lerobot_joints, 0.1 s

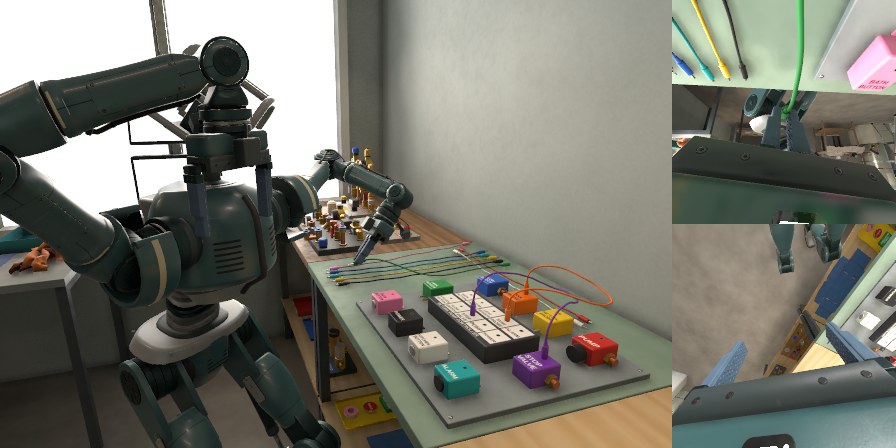R joints 156 45 -110 107 -38 105 -119, 300 -189 367, 0 0 -100, 0 100 0, 110. L joints 56 113 -65 127 132 -90 -126, 183 353 106, -34 -52 -78, 70 -70 15, 10. Torso joints 294. Base. Camera 750 -601 519, -54 80 -27, 83 55 -3
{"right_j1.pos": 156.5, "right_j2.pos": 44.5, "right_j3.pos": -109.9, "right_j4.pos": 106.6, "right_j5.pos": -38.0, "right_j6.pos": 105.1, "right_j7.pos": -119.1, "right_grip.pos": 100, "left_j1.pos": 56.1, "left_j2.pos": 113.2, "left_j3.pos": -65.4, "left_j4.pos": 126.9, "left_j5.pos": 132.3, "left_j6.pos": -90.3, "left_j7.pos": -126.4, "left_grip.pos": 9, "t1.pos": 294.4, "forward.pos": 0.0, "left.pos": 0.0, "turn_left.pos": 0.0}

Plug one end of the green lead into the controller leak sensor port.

{"right_j1.pos": 156.4, "right_j2.pos": 44.5, "right_j3.pos": -109.9, "right_j4.pos": 106.5, "right_j5.pos": -38.0, "right_j6.pos": 105.1, "right_j7.pos": -119.2, "right_grip.pos": 100, "left_j1.pos": 62.2, "left_j2.pos": 110.5, "left_j3.pos": -56.0, "left_j4.pos": 125.4, "left_j5.pos": 134.1, "left_j6.pos": -91.4, "left_j7.pos": -127.8, "left_grip.pos": 0, "t1.pos": 294.3, "forward.pos": -0.2, "left.pos": 0.0, "turn_left.pos": 0.0}
